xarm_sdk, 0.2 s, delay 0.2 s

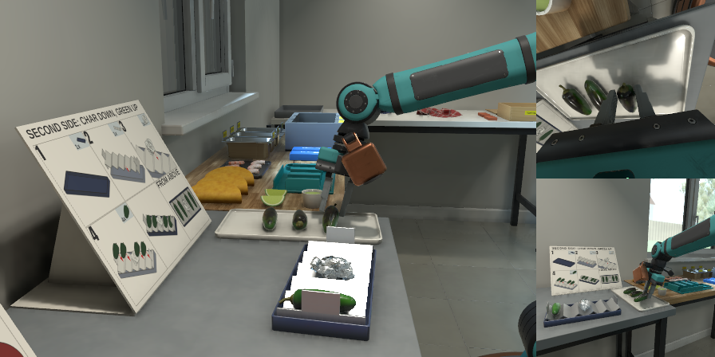R 523 -101 40, 24 13 -96, -95 23 -21, 31. Camera 699 957 359, -4 -97 -23, -100 4 -1
arm.set_servo_cartesian([522.7, -100.8, 39.8, -167.7, 10.3, -101.6])
arm.set_gripper_position(241)

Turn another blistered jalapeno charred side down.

arm.set_servo_cartesian([534.5, -70.3, 69.3, -178.4, -20.0, -106.4])
arm.set_gripper_position(229)
